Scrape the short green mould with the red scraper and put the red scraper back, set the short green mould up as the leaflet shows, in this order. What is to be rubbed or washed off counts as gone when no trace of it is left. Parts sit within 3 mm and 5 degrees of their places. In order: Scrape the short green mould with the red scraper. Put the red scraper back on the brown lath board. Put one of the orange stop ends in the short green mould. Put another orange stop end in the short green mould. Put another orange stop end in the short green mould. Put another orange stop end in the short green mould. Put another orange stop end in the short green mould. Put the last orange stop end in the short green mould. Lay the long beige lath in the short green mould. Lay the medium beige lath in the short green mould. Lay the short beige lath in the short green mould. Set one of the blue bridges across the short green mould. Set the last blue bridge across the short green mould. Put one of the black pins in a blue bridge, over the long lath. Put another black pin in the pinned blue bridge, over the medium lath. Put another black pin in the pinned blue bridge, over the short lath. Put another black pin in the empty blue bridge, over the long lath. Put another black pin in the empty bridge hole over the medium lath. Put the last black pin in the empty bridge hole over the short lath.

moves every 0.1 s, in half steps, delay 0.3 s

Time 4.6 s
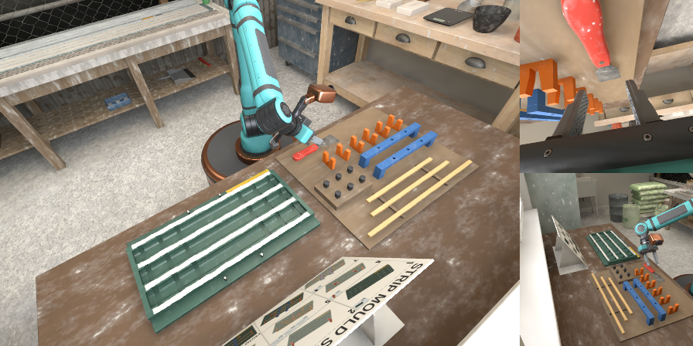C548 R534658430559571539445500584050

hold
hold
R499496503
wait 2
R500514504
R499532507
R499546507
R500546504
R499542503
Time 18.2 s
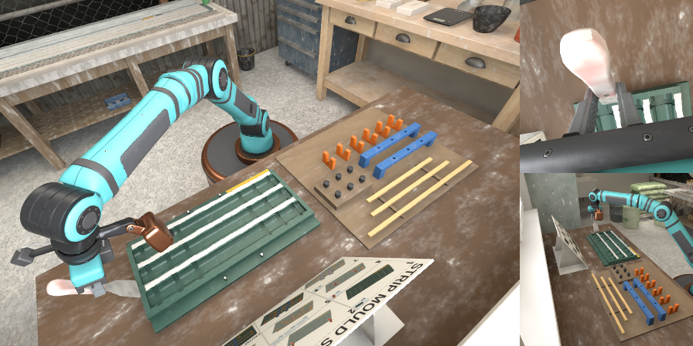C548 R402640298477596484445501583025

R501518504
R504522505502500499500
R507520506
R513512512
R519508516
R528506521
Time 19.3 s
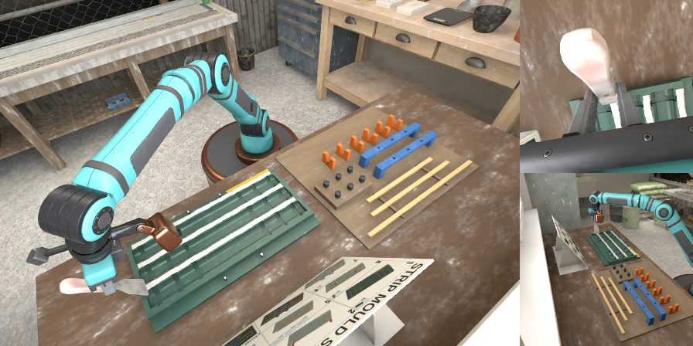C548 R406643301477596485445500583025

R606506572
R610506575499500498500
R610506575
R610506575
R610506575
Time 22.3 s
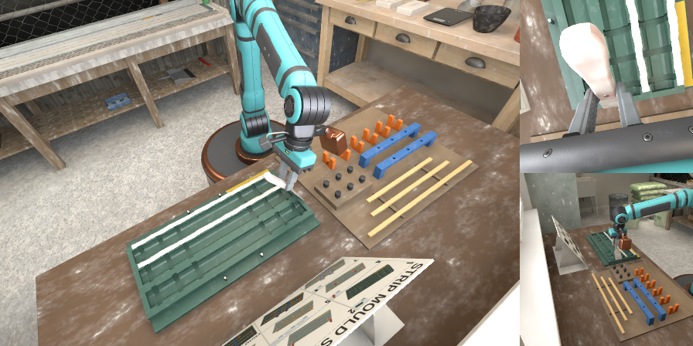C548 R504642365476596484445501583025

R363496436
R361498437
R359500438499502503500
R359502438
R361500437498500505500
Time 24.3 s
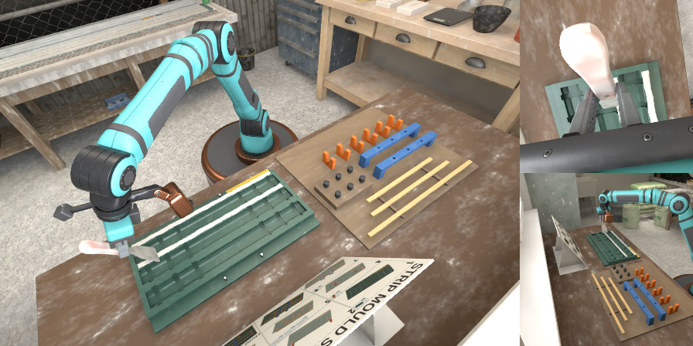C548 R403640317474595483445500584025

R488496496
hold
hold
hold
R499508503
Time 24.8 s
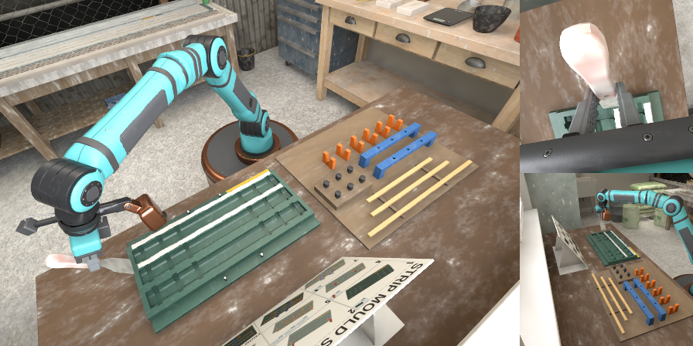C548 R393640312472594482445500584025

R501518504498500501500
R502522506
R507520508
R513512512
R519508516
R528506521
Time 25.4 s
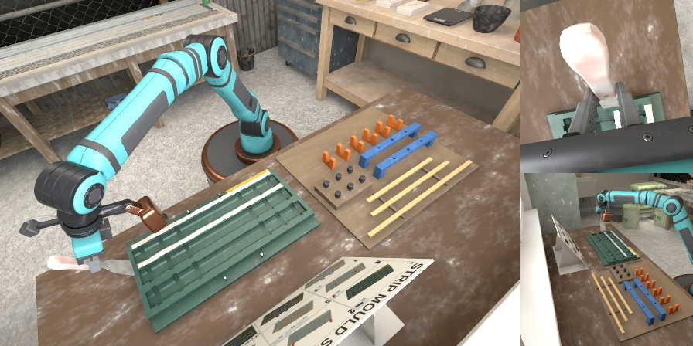C548 R392642312472594481445501584025

R536508526
R553508537
R571508547
R588508558
R600508566
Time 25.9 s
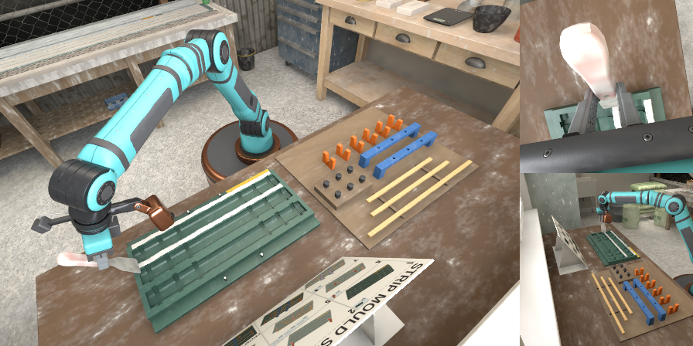C548 R396644315471594480445501584025

R606508572
R609508573
R610508575
R610508575
R610508575
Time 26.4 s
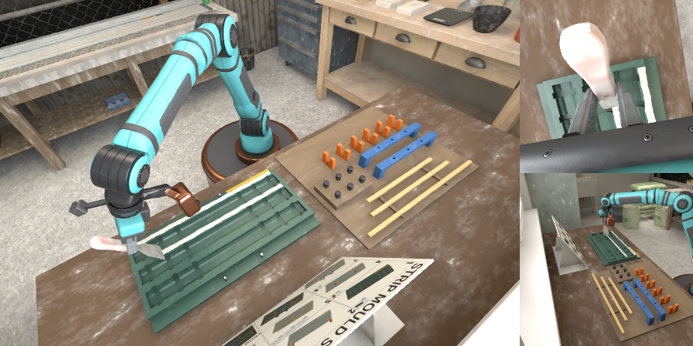C548 R413644326471594480445501584025

R610508575
R611508574
R611508574500500500500
R610508575
R610508577
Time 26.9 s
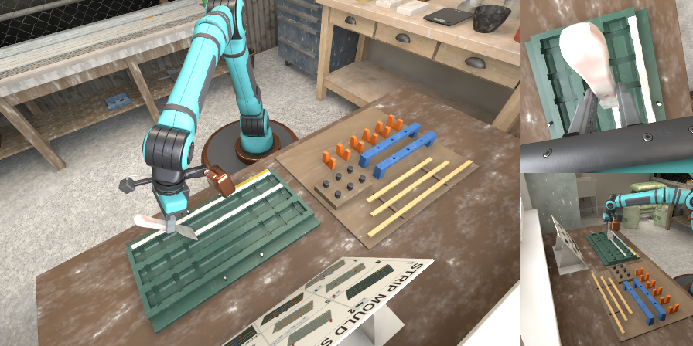C548 R433644339471594480445501584025

R610508577
R610508575
R610508575
R610508575
R610508575
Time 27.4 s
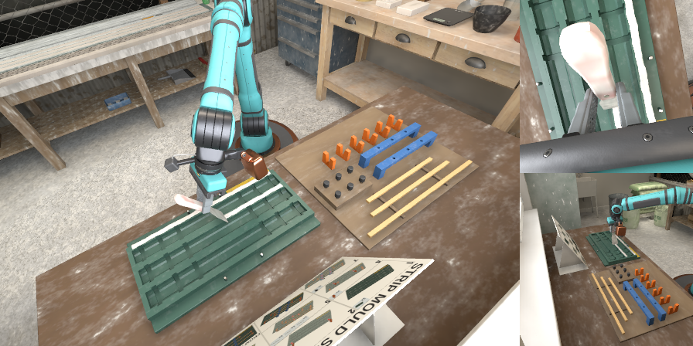C548 R454644353470593480445501584025

R610508575
R610508575
R610508575
R604508571
R592508564
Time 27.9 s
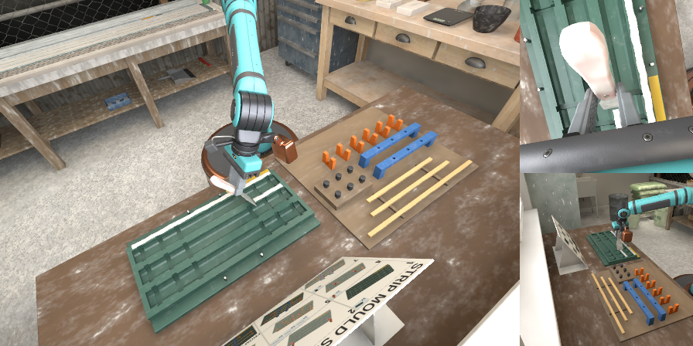C548 R474644366470593480445501584025

R575508552
R558508542
R536508526
R519504516
R500478504
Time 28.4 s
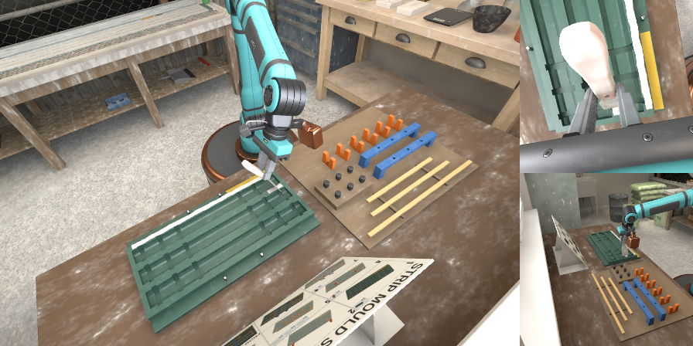C548 R492644377470593480445501584025

R483454496
R446444478498500501500
R412454462
R382476446499500503500
R368490439
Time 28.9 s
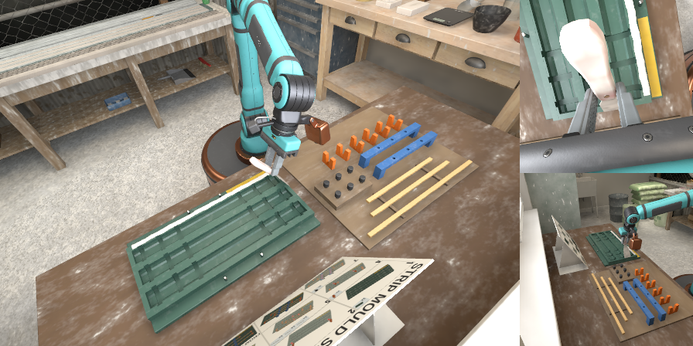C548 R494643379471594480445500584025

R363496438
R361500437
R361500437497500503500
R361500437
R360500435
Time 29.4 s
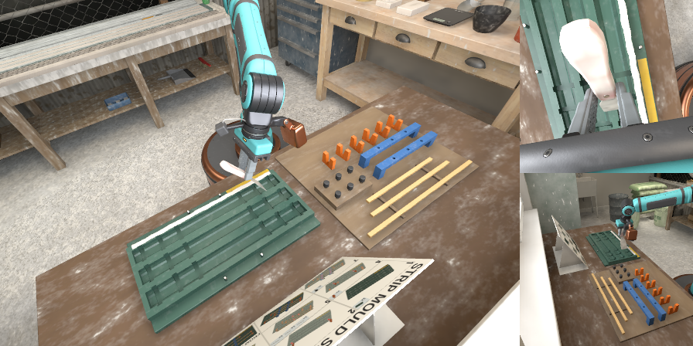C548 R475637370471594480445501583025

R361502437
R360502435
R360502435497500503500
R360502435
R359500438
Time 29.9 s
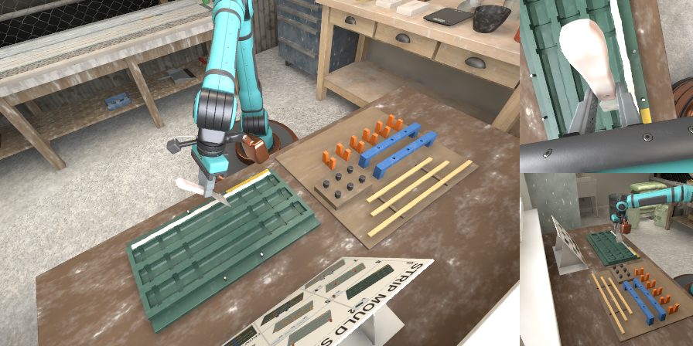C548 R448638357470593479445501583025

R359502438
R359502438499502503500
R360502435
R362502435
R363502436497500503500
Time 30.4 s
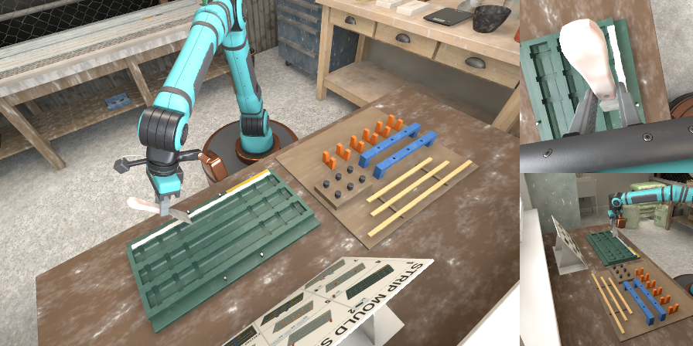C548 R419639343469593479445501583025

R368502439
R382500448
R403500457
R436498474499500503500
R464498486
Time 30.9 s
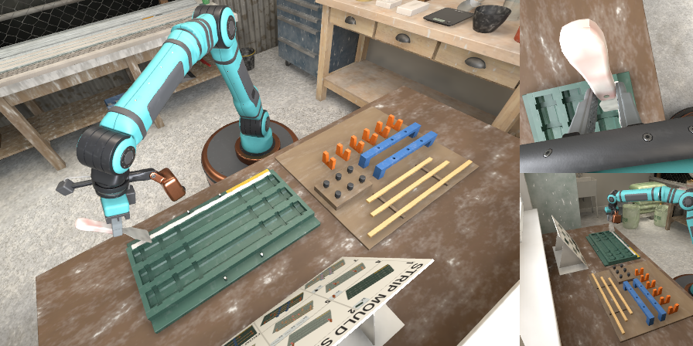C548 R396640332469592478445501584025

hold
hold
hold
hold
R501508504
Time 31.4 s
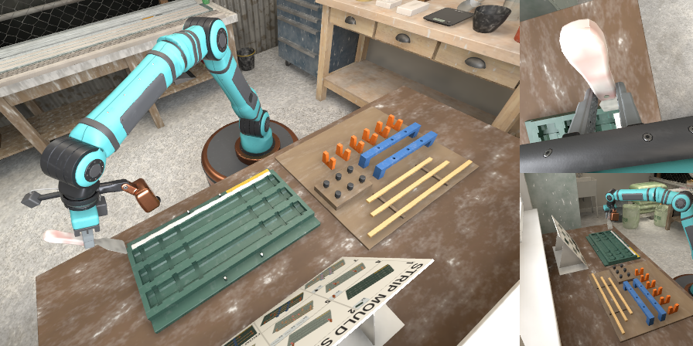C548 R383640326467592478445501584025

R502518506
R505522507
R507520508
R513512512
R519506516
R528508521
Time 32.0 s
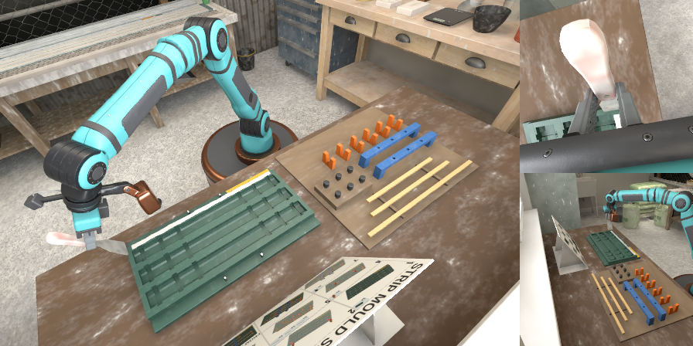C548 R383643326467592478445501584025

R536508526
R553508537
R569510548
R586510558
R598510567
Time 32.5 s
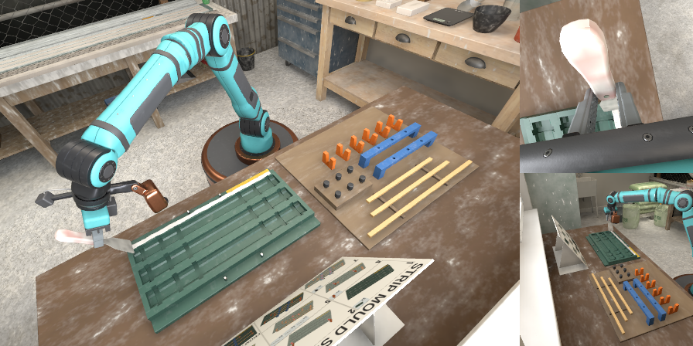C548 R387644328467591477445501584025

R606510572
R609508573
R610508575
R610508575
R610508575
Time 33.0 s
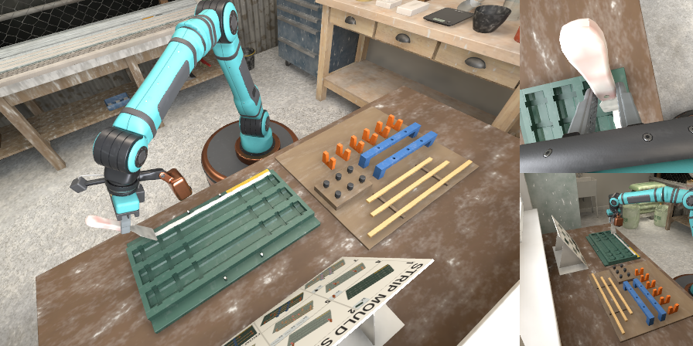C548 R402644338466591477445501584025

R610508577
R610508577
R610508577
R610508575
R608508575
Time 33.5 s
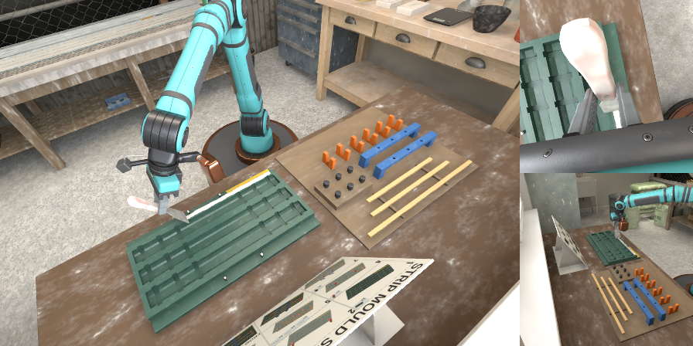C548 R424644353466591477445501584025

R608508575500500500500
R610508575
R610508575
R610508575
R610508575
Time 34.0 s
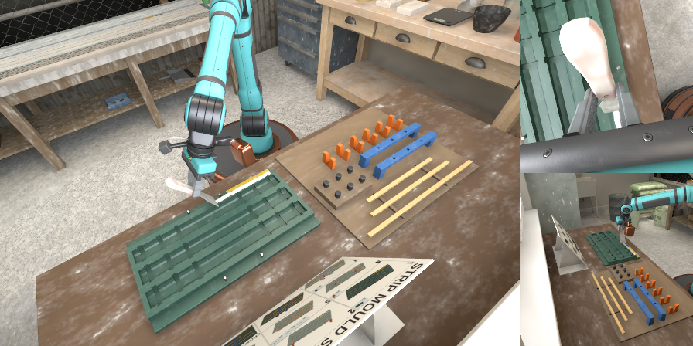C548 R442644365466591477445501584025

R610508575
R610508575
R607508574
R599508570
R591506565
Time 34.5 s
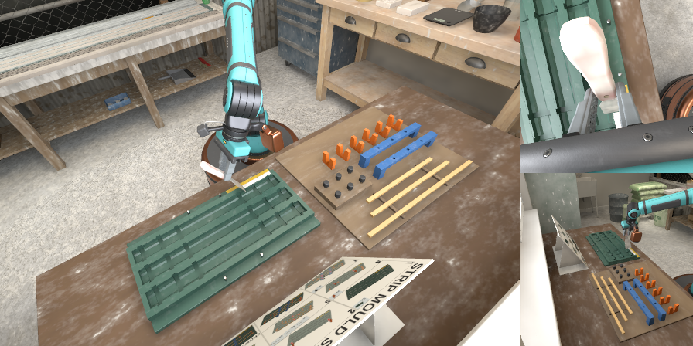C548 R463644378465591477445501584025

R575506554
R558506542
R536506526
R520502518
R520484518
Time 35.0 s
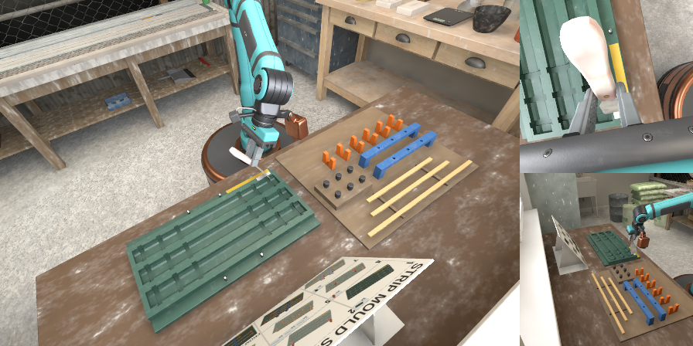C548 R482644391466591477445501584025

R529468525501500497500
R543466537509500486500
R555480545517500472500
R566500553525500460500
R578512559529500454500
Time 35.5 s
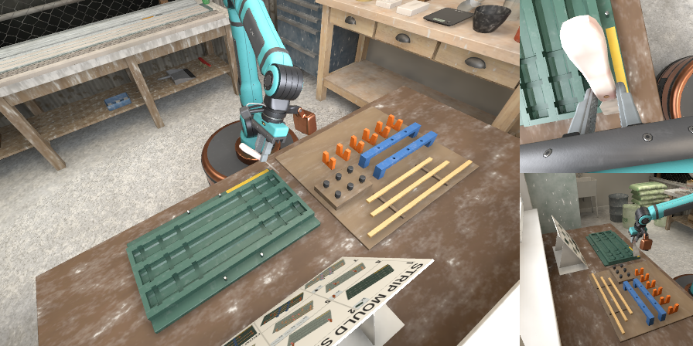C548 R488643395467592478445501584025

R587520567531500453500
R591524571531500453500
R594528572531500453500
R596528574531500453500
R596526574530500451500
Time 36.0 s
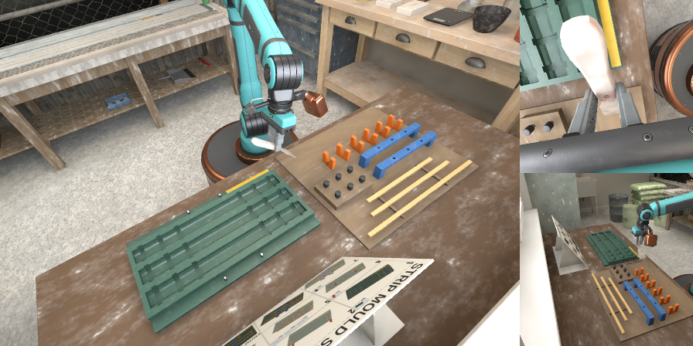C548 R501643406491599493445501584025

R596526574530500451500
R590526569532500451500
R584526564531500453500
R576534560529500458500
R569544554523500465500
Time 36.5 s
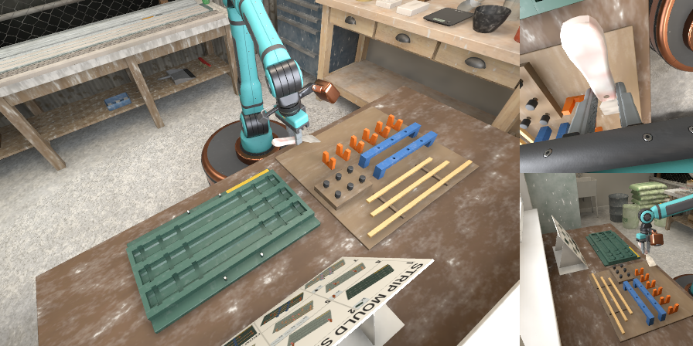C548 R519649419521597513446501584025

R551558542516500476500
R533564528
R517550515
R506530509
hold
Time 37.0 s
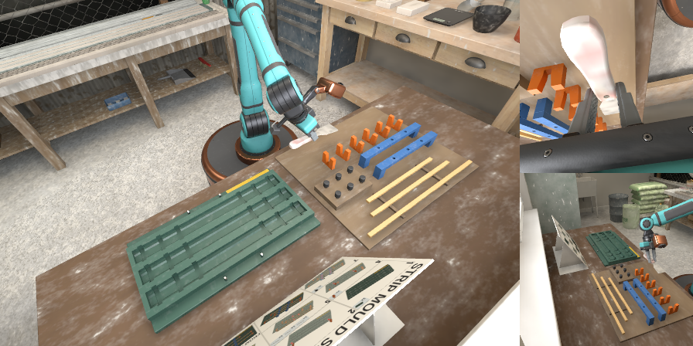C548 R533657429542586528446500584025

hold
hold
hold
R501512502
R500524500
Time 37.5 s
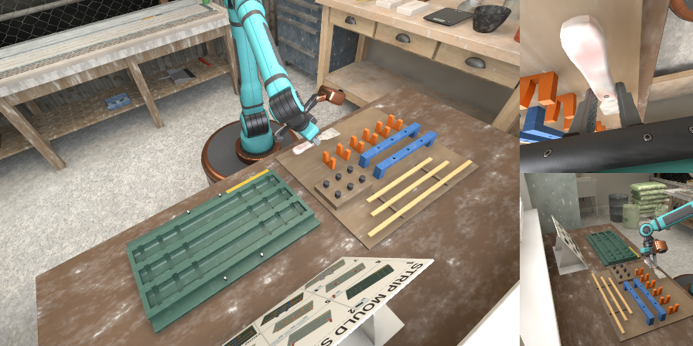C548 R534663430544585529446500584025

R500534500
R500532500498502501500
R498528501
R499522503
R499516503
hold
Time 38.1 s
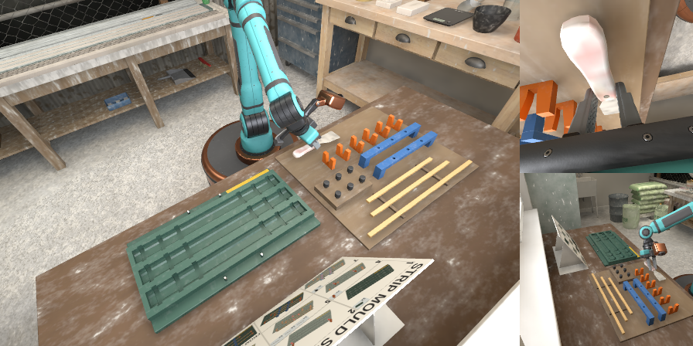C548 R534667430544585529446499584025

hold
hold
R499498503500500500537
hold
hold
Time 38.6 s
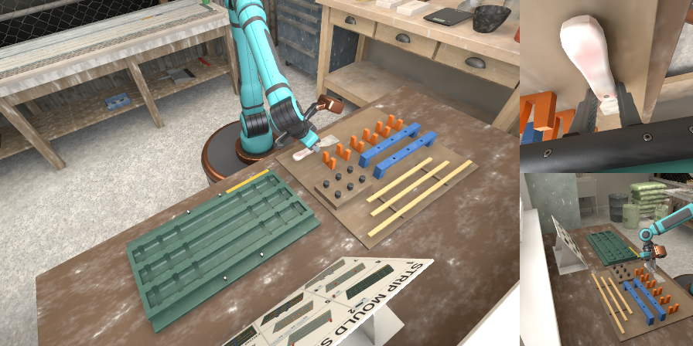C548 R534671430544585528446500584025

hold
R501494502
R501482502
R501466502
R499440503
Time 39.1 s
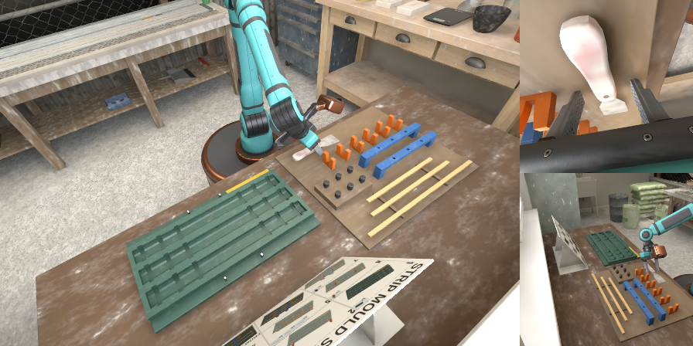C548 R534671430544585528446500584062

R500420500
R509416484497500503500
R519426467493500509500
R523452456487500520500
R523474454482502531500
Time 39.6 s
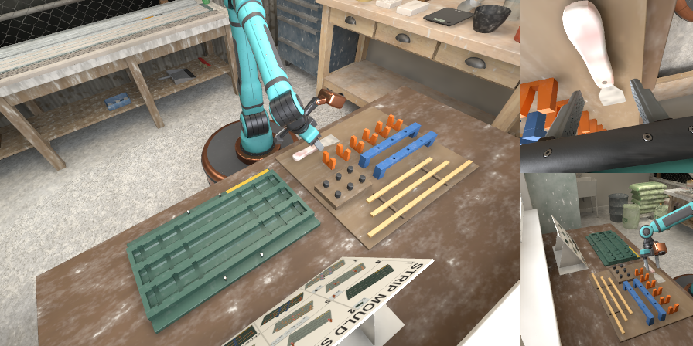C548 R534662430544586528446500584062

R521490455478502537500
R518496454475504540500
R520500449475502540500
R522502446473504541500
R525502443474502538500
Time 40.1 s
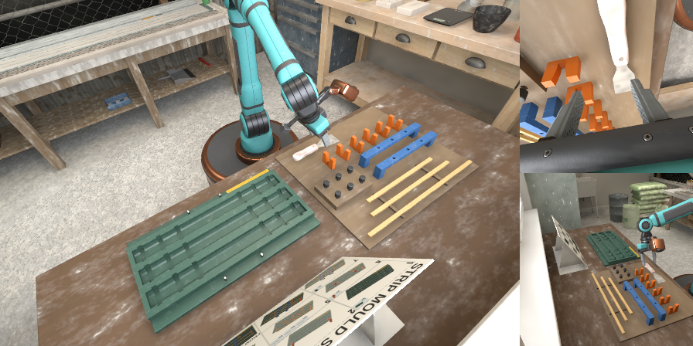C548 R538655423532593521447499585062

R524502447475502536500
R517500461482502525500
R511500478
R503498492
hold
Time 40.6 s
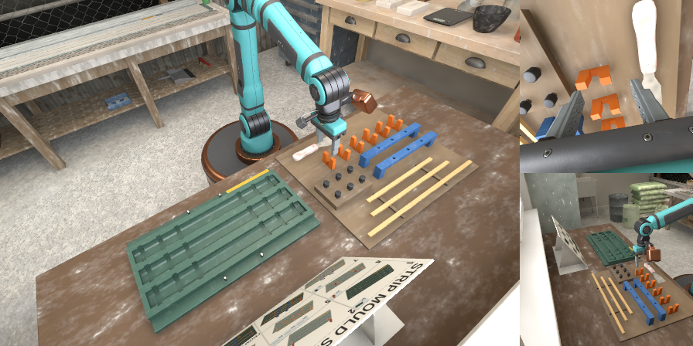C548 R542655412506600505449499586062

hold
R501516502
R501536502
R501550502
R498550501
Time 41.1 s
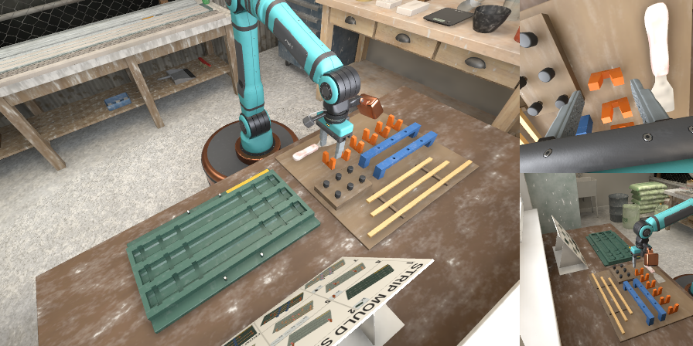C548 R543656409500600500449500586062

R499534503
R499518503
hold
hold
hold
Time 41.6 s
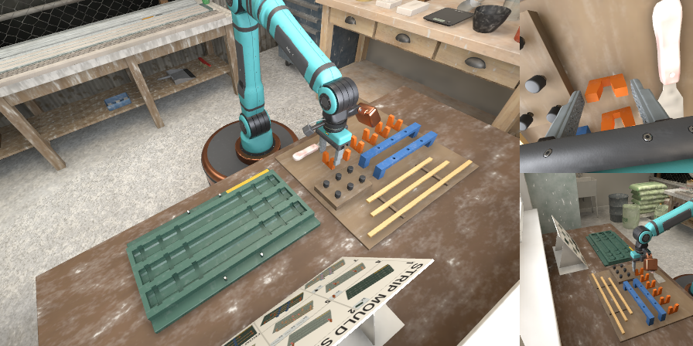C548 R543664409500600500449500586062

hold
R499498503500500500460
R499498503500500500460
R499498503500500500460
R498498501500500500490
R498498501500500500490
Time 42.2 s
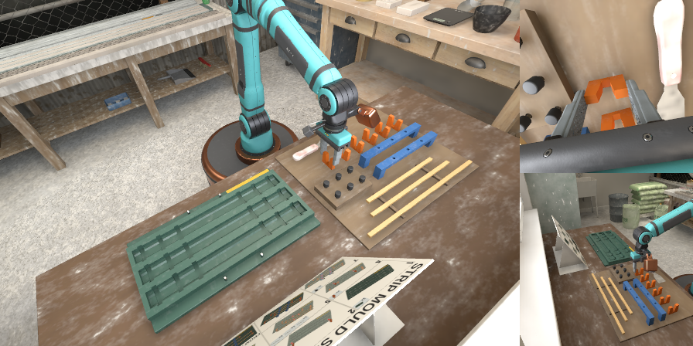C548 R543664409500600500449500586051

R498498501500500500490
R501488502
R501472502
R491450495
R476430484
R452428461
R425442435
R404464416501498502500
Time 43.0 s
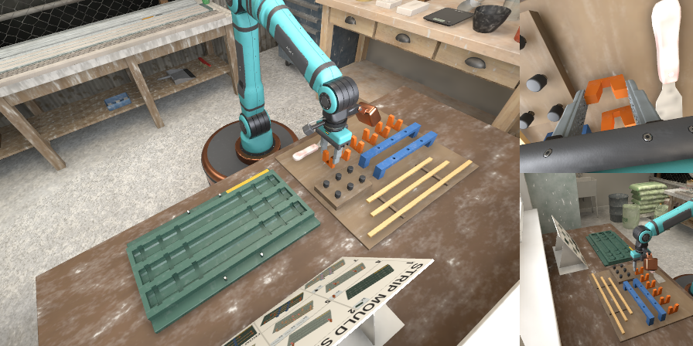C548 R543662409500600500449500586051

R390482404
R385492402
R383494400
R383498400
R383498400498498501500
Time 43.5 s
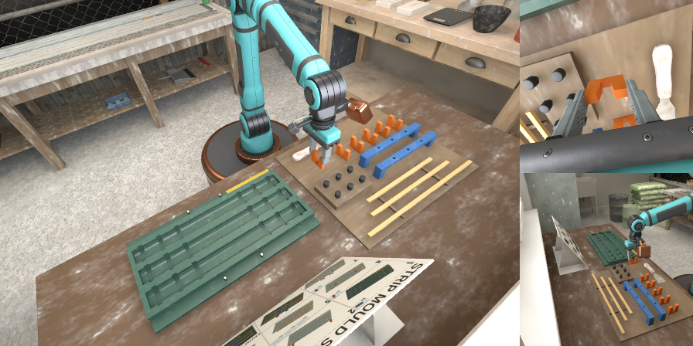C548 R528652396501600501449500586051

R383498400
R383498400
R381498401
R382498399
R382498399499498503500
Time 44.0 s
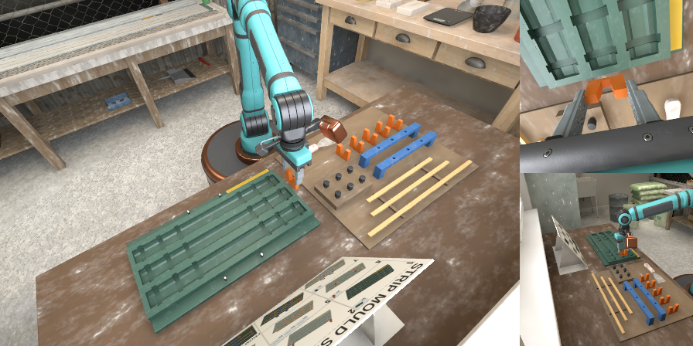C548 R508652378501600501448500585051

R382498399
R383498400
R383498400
R383498400
R383498400498498501500
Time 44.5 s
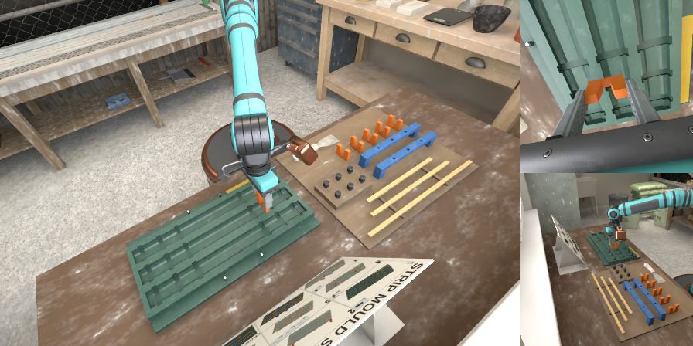C548 R484652356501600501447500585051

R383498400
R383496400
R385496402
R385498400
R383498400
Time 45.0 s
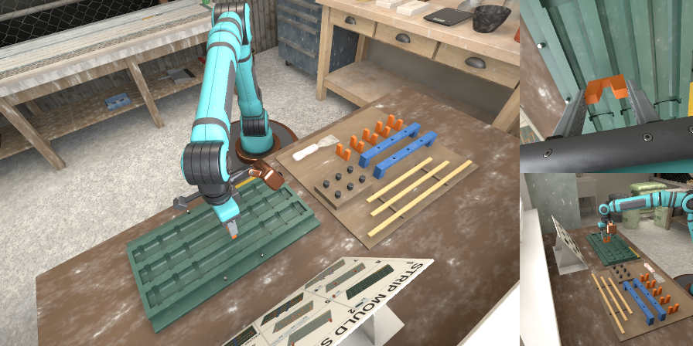C548 R462652337501600500446500584051

R383498400498498501500
R383500402
R389504405
R402514416501498502500
R419526433
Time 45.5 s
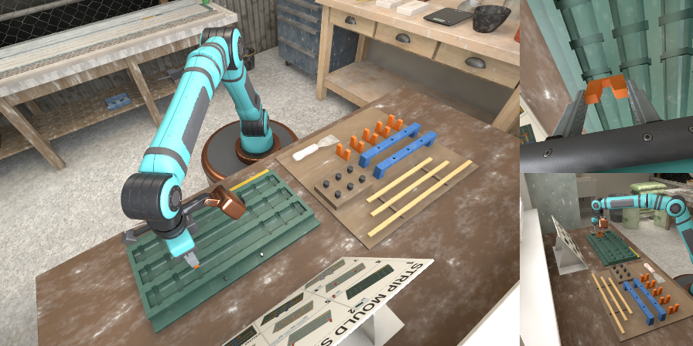C548 R440652317501600500446500584051

R445530455
hold
R486508493498500501500
hold
R499498503
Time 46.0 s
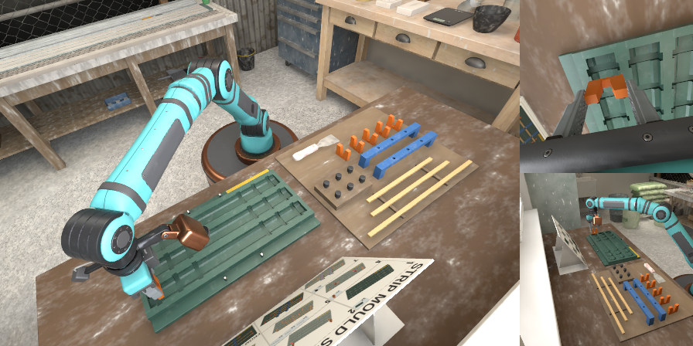C548 R424656303500600501445499583051

hold
hold
R501506502
R501512502
R501522502
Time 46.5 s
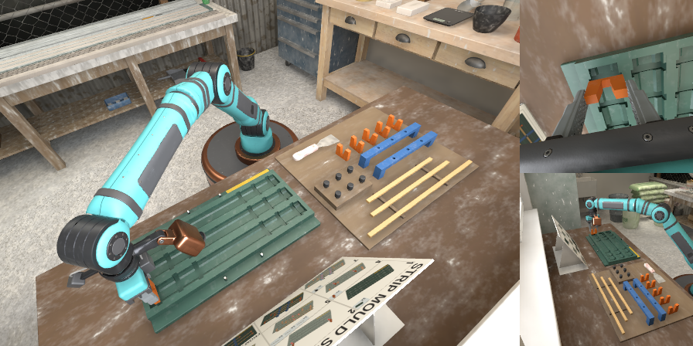C548 R423657302500600500445500583051

R501524502
R499526503499500498500
R499526503
R500518504
hold
